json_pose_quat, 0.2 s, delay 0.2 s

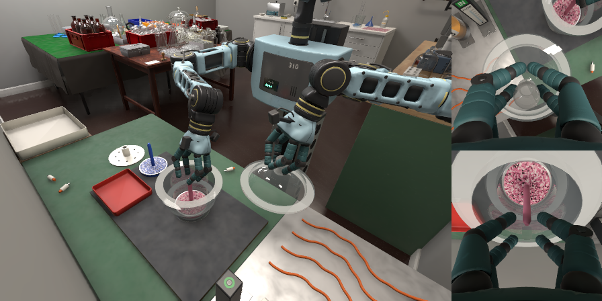R 571 1 153, 37 3 -93, -8 100 0, 26, tips 19 -21 131, 19 21 131, -19 21 131, -19 -21 131. L 457 204 250, 34 -16 -93, -44 -90 0, 0, tips 19 8 130, 19 -8 129, -19 -21 131, -19 21 131. Base. Camera 855 392 602, -60 -53 -60, -68 73 3
{"right": {"position": [0.571, 0.001, 0.153], "rotation": [0.189, -0.041, 0.981, 0.007], "gripper": 0.026, "thumb": [0.019, -0.021, 0.131], "index": [0.019, 0.021, 0.131], "middle": [-0.019, 0.021, 0.131], "ring": [-0.019, -0.021, 0.131]}, "left": {"position": [0.457, 0.204, 0.250], "rotation": [0.043, 0.956, -0.223, 0.187], "gripper": 0.000, "thumb": [0.019, 0.008, 0.130], "index": [0.019, -0.008, 0.129], "middle": [-0.019, -0.021, 0.131], "ring": [-0.019, 0.021, 0.131]}, "base": [0.000, 0.000, 0.000]}

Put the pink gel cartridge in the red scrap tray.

{"right": {"position": [0.586, 0.003, 0.125], "rotation": [0.190, -0.042, 0.981, 0.008], "gripper": 0.010, "thumb": [0.019, -0.012, 0.131], "index": [0.019, 0.013, 0.131], "middle": [-0.019, 0.014, 0.131], "ring": [-0.019, -0.012, 0.131]}, "left": {"position": [0.457, 0.204, 0.252], "rotation": [0.042, 0.956, -0.223, 0.185], "thumb": [0.019, 0.005, 0.128], "index": [0.019, -0.003, 0.127], "middle": [-0.019, -0.011, 0.128], "ring": [-0.019, 0.011, 0.128]}}
